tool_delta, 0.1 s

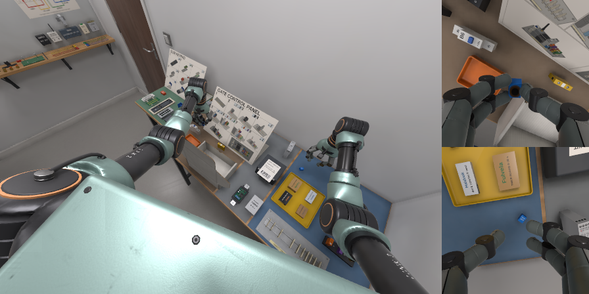R 453 627 341, 0 100 -1, -64 0 77, 25, tips 0 -21 146, 12 21 146, -12 21 146. L -104 628 594, 0 100 0, 97 0 -23, 8, tips 0 13 145, 12 -13 146, -12 -12 146. Base. Camera 1694, 0 83 56, 100 0 0

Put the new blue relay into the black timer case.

R501500499500500500501t500500500i500500501m500500501 L499499499500500500492t500472484i500521490m500523489 B533501537
